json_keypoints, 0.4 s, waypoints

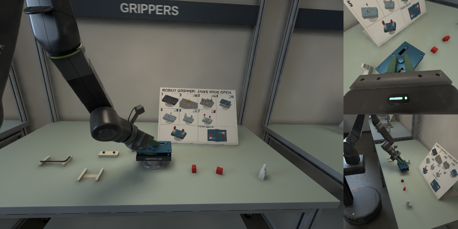R 543 -211 95, 62 -55 -57, -66 -75 0, 19. Base. Camera -1 -278 396, 95 0 -32, 1 -100 4
{"arm": {"points": [469.3, -145.9, 163.1, 556.2, -196.9, 95.1, 530.5, -226.0, 95.2]}, "base": [0.0, 0.0, 0.000]}

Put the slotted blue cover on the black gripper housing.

{"arm": {"points": [468.8, -145.7, 153.3, 549.6, -203.7, 85.4, 536.2, -218.9, 85.5]}, "base": [-0.2, 0.2, 0.000]}
